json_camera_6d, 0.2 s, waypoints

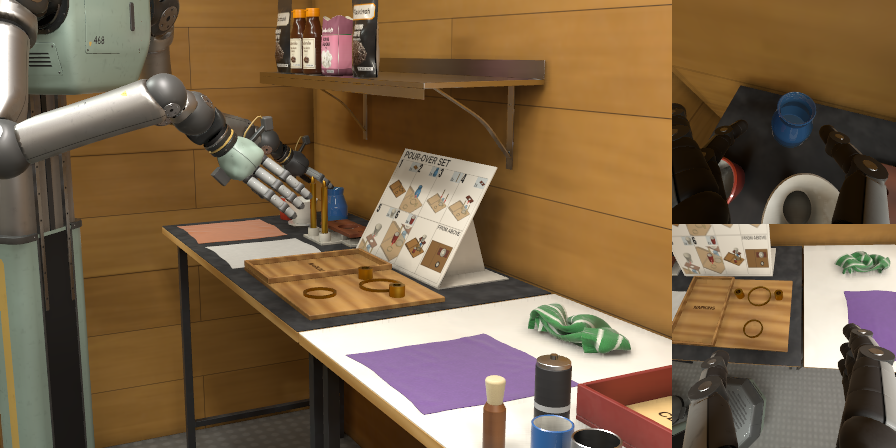R -109 -51 1650, 62 62 49, 51 16 -84, 126, tips 0 -75 145, 23 74 147, 0 74 147, -23 74 147. L -52 -127 2696, 65 49 58, 58 16 -80, 84, tips 0 51 145, 23 -103 129, 0 -50 147, -23 -103 129. Base. Camera 1333, -1 -98 -20
{"right": {"position": [-0.109, -0.051, 1.650], "rotation": [0.598, -0.771, 0.217, 0.512, 0.160, -0.844], "gripper": 0.126, "thumb": [0.000, -0.075, 0.145], "index": [0.023, 0.074, 0.147], "middle": [0.000, 0.074, 0.147], "ring": [-0.023, 0.074, 0.147]}, "left": {"position": [-0.052, -0.127, 2.696], "rotation": [0.487, -0.854, 0.184, 0.583, 0.162, -0.796], "gripper": 0.084, "thumb": [0.000, 0.051, 0.145], "index": [0.023, -0.103, 0.129], "middle": [0.000, -0.050, 0.147], "ring": [-0.023, -0.103, 0.129]}, "base": [0.000, 0.000, 0.000]}

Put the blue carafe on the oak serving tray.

{"right": {"position": [-0.109, -0.051, 1.650], "rotation": [0.598, -0.771, 0.217, 0.512, 0.160, -0.844], "gripper": 0.126, "thumb": [0.000, -0.075, 0.145], "index": [0.023, 0.074, 0.147], "middle": [0.000, 0.074, 0.147], "ring": [-0.023, 0.074, 0.147]}, "left": {"position": [-0.052, -0.127, 2.695], "rotation": [0.488, -0.853, 0.185, 0.583, 0.161, -0.796], "gripper": 0.084, "thumb": [0.000, 0.052, 0.145], "index": [0.023, -0.103, 0.129], "middle": [0.000, -0.050, 0.147], "ring": [-0.023, -0.103, 0.129]}, "base": [0.000, 0.000, -0.001]}
